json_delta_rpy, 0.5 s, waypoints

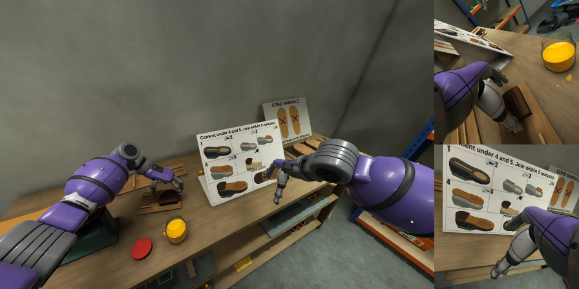R 491 -231 162, 3 21 -98, 99 -15 0, 91, tips 15 -7 125, 23 97 127, 6 101 126, -10 40 66. L 600 145 54, 0 0 -100, -6 100 0, 90, tips 15 6 125, 24 -99 125, 6 -99 125, -10 -40 66. Base. Camera 177 -11 531, 85 -10 -52, -12 -99 0

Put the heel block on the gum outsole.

{"right": {"position": {"x": -0.1, "y": 0.0, "z": -0.2}, "rotation": {"roll": 0.0, "pitch": 0.1, "yaw": 0.0}, "thumb": {"thumb_x": 0.0, "thumb_y": 0.2, "thumb_z": 0.0}, "index": {"index_x": 0.3, "index_y": 2.4, "index_z": -0.6}, "middle": {"middle_x": 0.0, "middle_y": 0.2, "middle_z": 0.0}, "ring": {"ring_x": 0.0, "ring_y": 0.0, "ring_z": 0.1}}, "left": {"position": {"x": 2.7, "y": 1.1, "z": -27.7}, "grip": 0.85, "thumb": {"thumb_x": 0.0, "thumb_y": -4.0, "thumb_z": 0.0}, "index": {"index_x": 0.0, "index_y": 5.0, "index_z": 0.0}, "middle": {"middle_x": 0.0, "middle_y": 6.4, "middle_z": 0.0}, "ring": {"ring_x": 0.0, "ring_y": -0.1, "ring_z": 0.0}}, "base": {"forward": 0.1, "left": 0.1, "turn_left": 0.0}}
